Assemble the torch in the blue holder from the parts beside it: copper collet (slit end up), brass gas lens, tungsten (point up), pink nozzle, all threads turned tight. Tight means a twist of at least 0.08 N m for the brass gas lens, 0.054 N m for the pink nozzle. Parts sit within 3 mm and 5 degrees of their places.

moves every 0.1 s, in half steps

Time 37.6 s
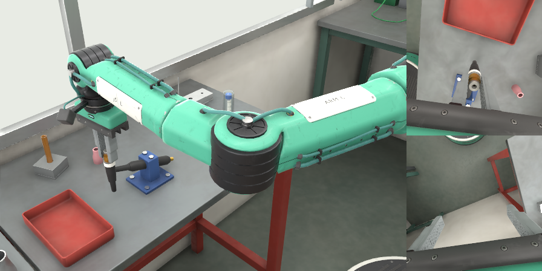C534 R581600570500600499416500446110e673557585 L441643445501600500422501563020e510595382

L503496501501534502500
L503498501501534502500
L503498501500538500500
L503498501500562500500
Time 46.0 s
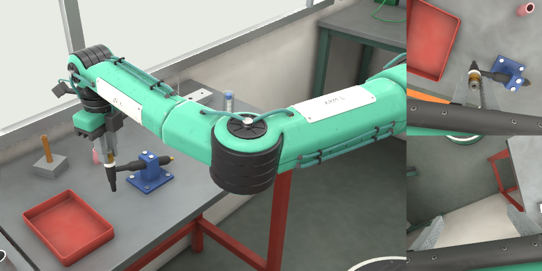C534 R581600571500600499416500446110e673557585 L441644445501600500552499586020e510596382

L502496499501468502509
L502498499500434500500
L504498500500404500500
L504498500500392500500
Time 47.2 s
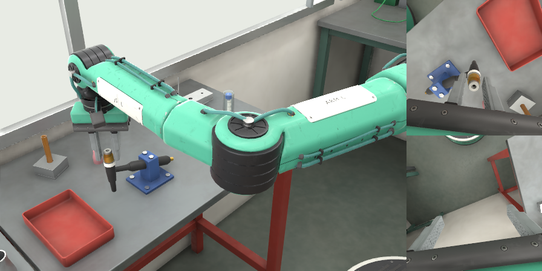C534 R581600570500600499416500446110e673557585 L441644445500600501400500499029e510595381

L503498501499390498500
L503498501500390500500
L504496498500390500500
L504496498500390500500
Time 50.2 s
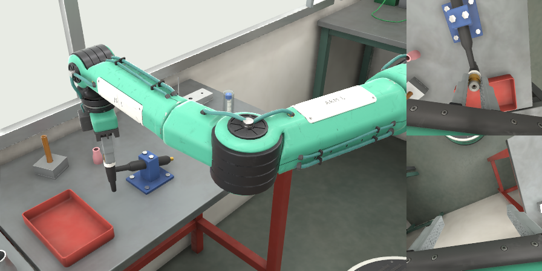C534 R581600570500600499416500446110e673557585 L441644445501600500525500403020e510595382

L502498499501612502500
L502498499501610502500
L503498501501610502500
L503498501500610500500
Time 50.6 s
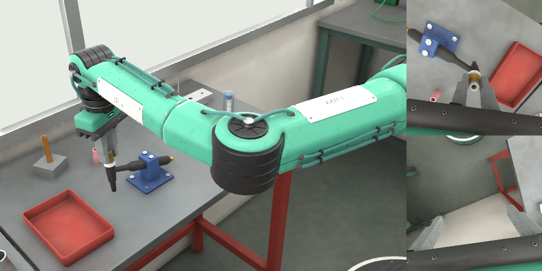C534 R581600570500600499416500446110e673557585 L441644445501600500445501417020e510595381

L503498501500610500500
L503498501501610502500
L503498501503610501500
L503498501502606499500
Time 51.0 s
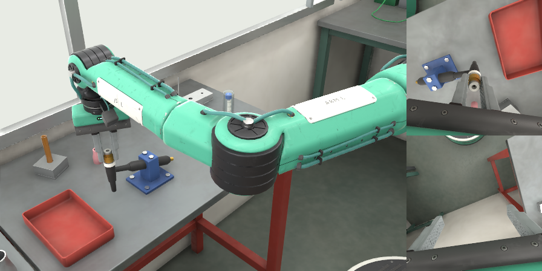C534 R581600570500600499416500446110e673557585 L441644444501600500401501484020e510595381

L503498501500580500500
L503498503501552502500
L503498503501540502500
L503498503500536500500
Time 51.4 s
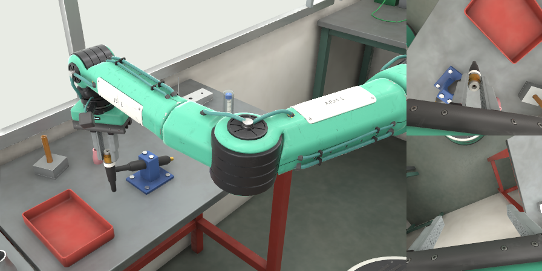C534 R581600570500600499416500446110e673557585 L441644445501600500403501525020e510596382

L503498501502536499500
L503498503503542501500
L503498501501566502500
L503498501500590500500
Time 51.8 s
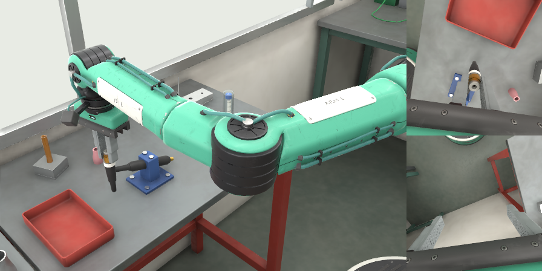C534 R581600570500600499416500446110e673557585 L441644445501600500422501563020e510596382

L504498500502576499500
L505498502503552501500
L505498502501538502500
L504498500500536500500
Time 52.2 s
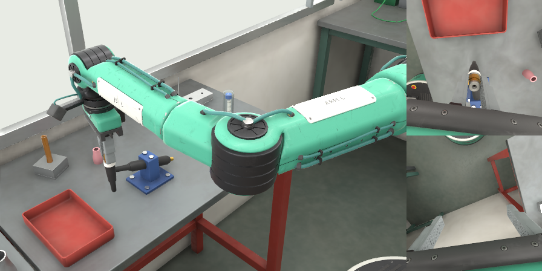C534 R581600570500600499416500446110e673557585 L441644445500600500453500588020e510595381

L504498500500536500500
L504498500500542500500
L504498500500568500500
L504498500500594500500
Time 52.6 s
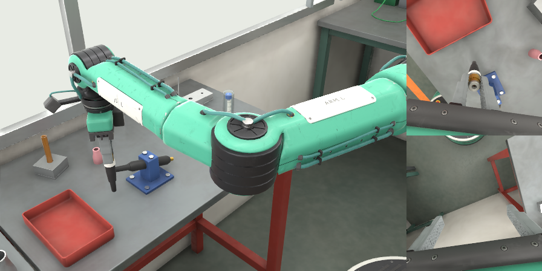C534 R581600570500600499416500446110e673557585 L441644445501600500486500599020e510595381

L504498500500608500500
L504498500502602499500
L504498500502564499500
hold
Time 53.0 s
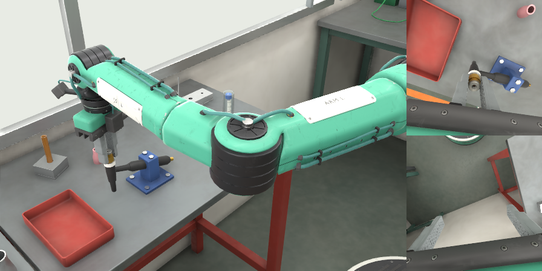C534 R581600570500600499416500446110e673557585 L441644445501600500551499586020e510596382

L504496500500504500500
hold
hold
L504496500500486500510
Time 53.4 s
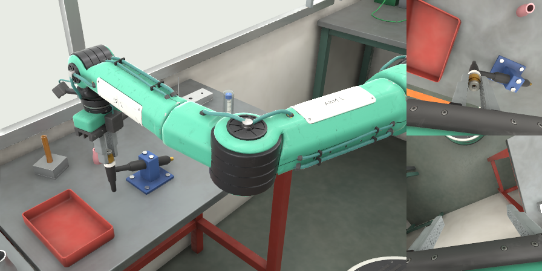C534 R581600570500600499416500446110e673557585 L441644445501600500552500586020e510596382

L504496500500466500509
L504496500500434500500
L502498499500406500500
L501498497500392500500
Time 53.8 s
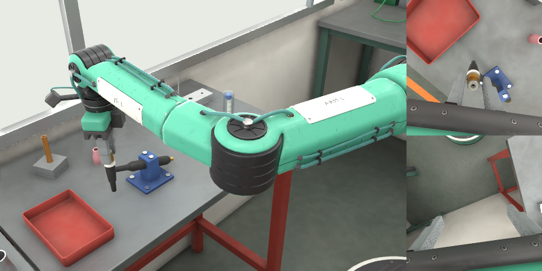C534 R581600571500600499416500446110e673557585 L441644445501600500499500600029e510596382

L504498498500388500500
L504498498500390500500
L504496498500390500500
L504496498500390500500
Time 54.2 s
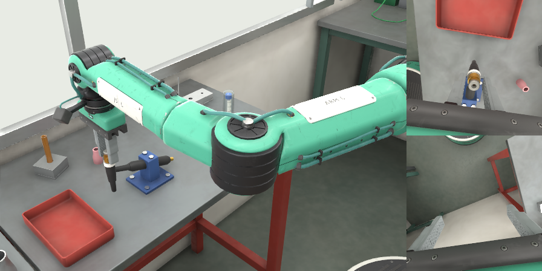C534 R581600570500600499416500446110e673557585 L441644445501600501432500573029e510595381

L504498498500390500500
L502498499499390498500
L502496499499390498500
L504498498500390500500
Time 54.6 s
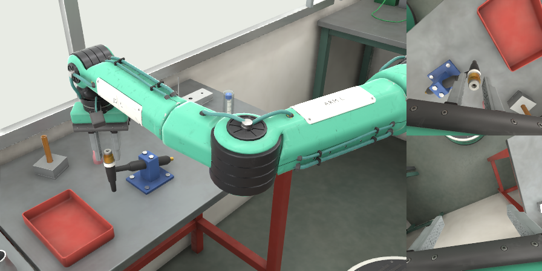C534 R581600570500600499416500446110e673557585 L441644445501600500400501498029e510596382

L504498498500390500500
L504496498500390500500
L504496498500390500500
L504498498500388500500
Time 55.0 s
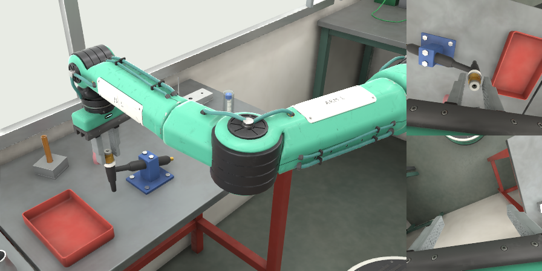C534 R581600570500600499416500446110e673557585 L441644445500600501442501418029e510595381

L504498500499390498500
L503496501499390498500
L502496499500390500500
L504498498500392500500
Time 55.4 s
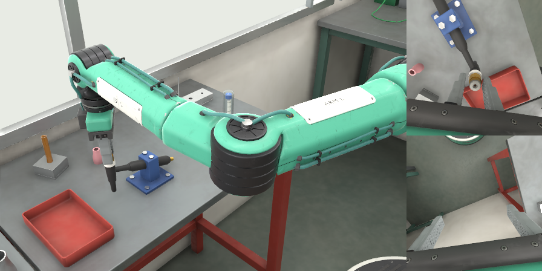C534 R581600571500600499416500446110e673557585 L441644445501600500522500402029e510596382

L506498498500390500500
L504498498500390500500
L502496499500390500500
L502498499500390500500
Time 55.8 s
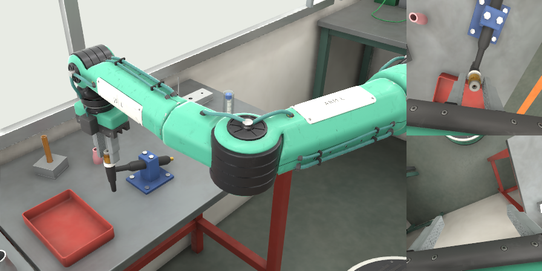C534 R581600570500600499416500446110e673557585 L441644445501600500587499450029e510596382

L504498498500396500500
L504496498500436500500
L504496498500478500500
hold
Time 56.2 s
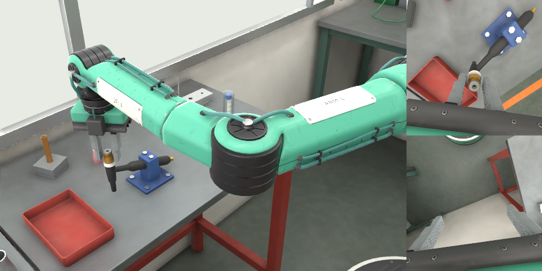C534 R581600570500600499416500446110e673557585 L441644445501600500599499488029e510596382

hold
L504496498500514500485
L504496498500532500500
L504498500501560502500
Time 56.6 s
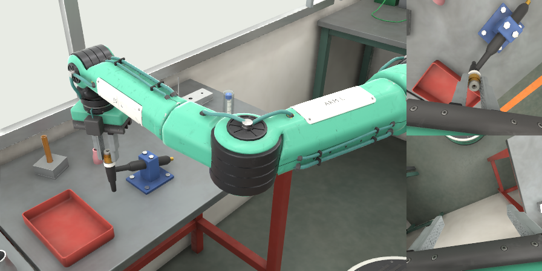C534 R581600570500600499416500446110e673557585 L441644445501600500597499476020e510596382

L503498501501586502500
L504498498500598500500
L504498498500602500493
L502498499501604502504
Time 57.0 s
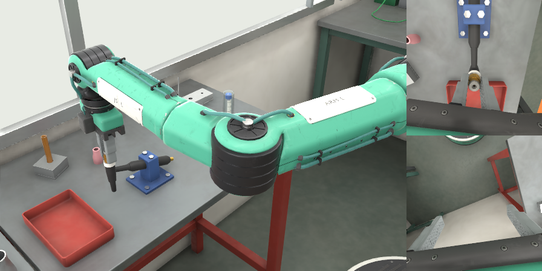C534 R581600571500600499416500446110e673557585 L441644445501600500550500414020e510596382

L502498499501600502500
L502498499500602500500
L503498501500602500500
L503498501501602502500
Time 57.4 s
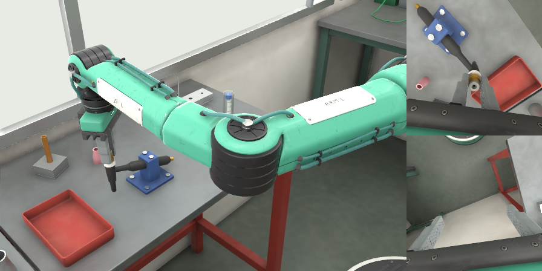C534 R581600570500600499416500446110e673557585 L441644445501600500476500403020e510596382

L503498501501602502500
L502498499501602502500
L503498501500602500500
L503498501500604500500
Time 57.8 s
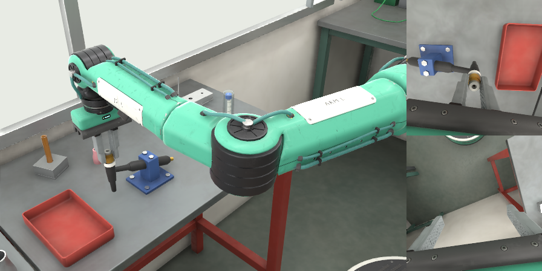C534 R581600570500600499416500446110e673557585 L441644445501600500420501440020e510596382

L503498501503596501500
L504498500503572501500
L504498498500548500500
L504498498500536500500
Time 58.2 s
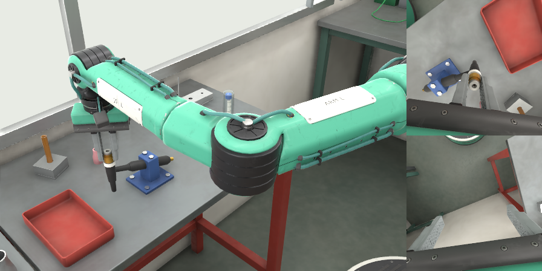C534 R581600571500600499416500446110e673557585 L441644445501600500400501495020e510596382

L504498498500534500500
L504498498500534500500
L504498498500538500500
L504498498501562502500
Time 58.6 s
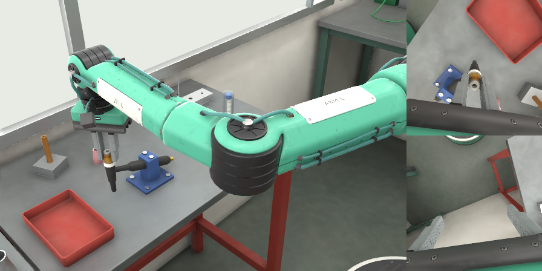C534 R581600571500600499416500446110e673557585 L441644445501600500403501525020e510596382

L502498499501584502500
L502498499500580500500
L502498499501566502500
L502498499501560502500
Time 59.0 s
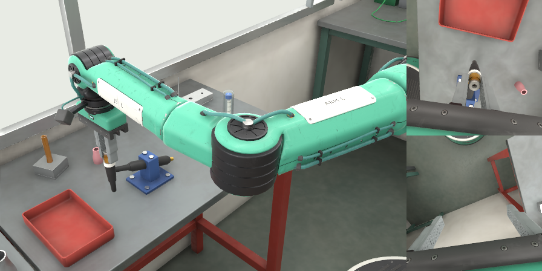C534 R581600570500600499416500446110e673557585 L441644445501600501432500573020e510596382

L502498499501558502500
L502498499501544502500
L504498498500480500500
hold
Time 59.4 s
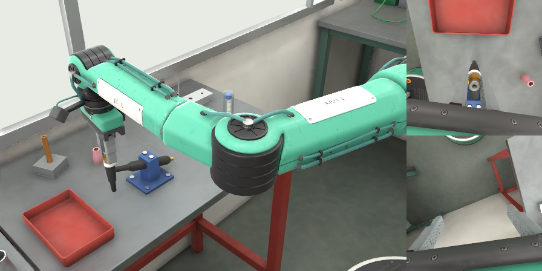C534 R581600570500600499416500446110e673557585 L441644445501600500438500579020e510596381

hold
hold
hold
L502498499500546500500
L502498499501584502500
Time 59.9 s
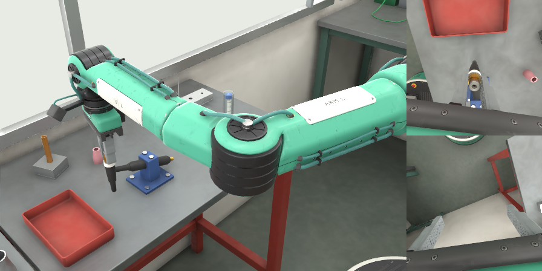C534 R581600570500600499416500446110e673557585 L441644445501600500449501586020e510596382

L503498501501562502500
L504498500500524500500
hold
hold
L504498500500500500510
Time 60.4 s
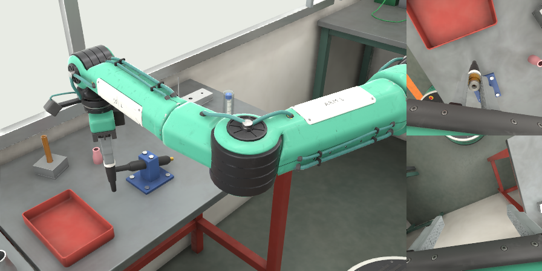C534 R581600570500600499416500446110e673557585 L441644445501600500475500597020e510596382

hold
L502496499
hold
L504494498
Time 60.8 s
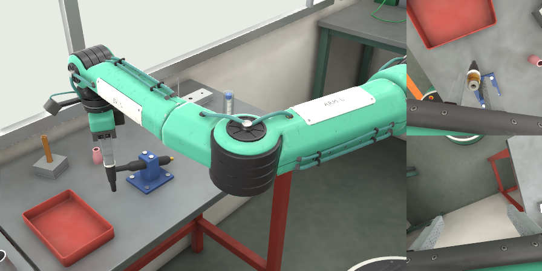C534 R581600571500600499416500446110e673557585 L441644445501600500475500597030e510597382

L504474498
L506452504501498502500
L516448537501494502500
L527456573500488500500
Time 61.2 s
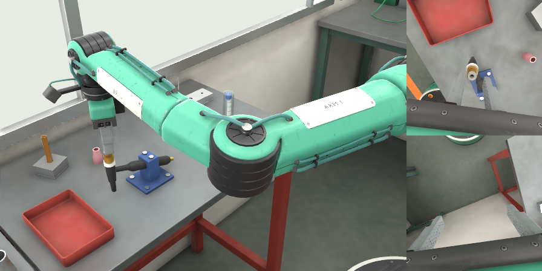C534 R581600570500600499416500446110e673557585 L442637448501600501473500596030e509599384

L534474601500480500500
L539488612500476500500e472544583
L541496617500472500500e475520580
L541496617500470500500e476504582
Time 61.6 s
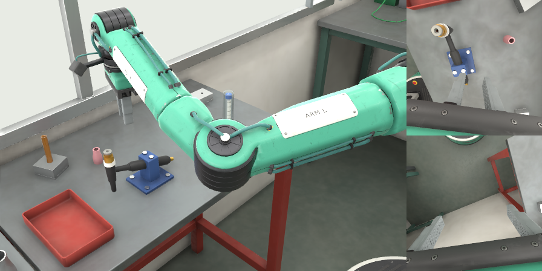C534 R581601571500600499416500446110e673557585 L450633472501600500456500590030e503609401

L542500615500470500500e479500583
L541500617500468500500e482496586
L539502618500466500500e485492589
L539500618502466499500e489494596
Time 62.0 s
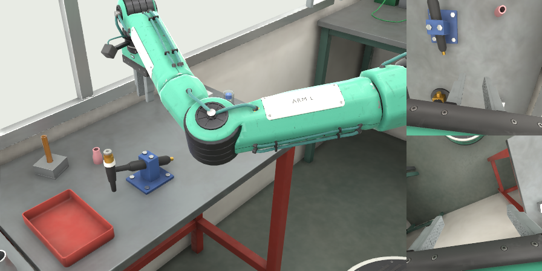C534 R581600571500600499416500446110e673557585 L458634498501600499436501577030e499608419

L540500615502468499500e495498596
L540502615501470502500e498490598
L539502618501472502500e505494604
L540502615500474500500e512498610
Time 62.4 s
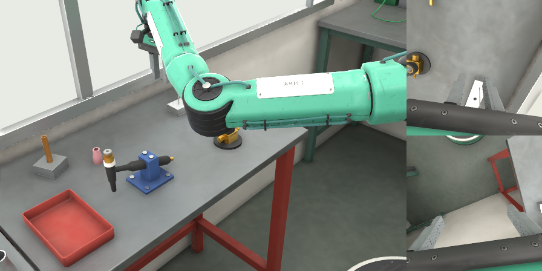C534 R581600570500600499416500446110e673557585 L466634524500600500420500560030e499607440

L537506608500478500500
L532510597501484502500
L524516566503492501500
L515518535503496501500
